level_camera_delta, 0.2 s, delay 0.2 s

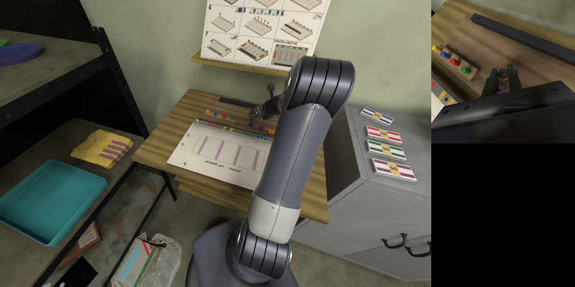R 193 533 665, -31 70 64, 90 0 44, 21. Base. Camera 601, 0 76 65, 100 0 0

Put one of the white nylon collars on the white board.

R400484488499483500479
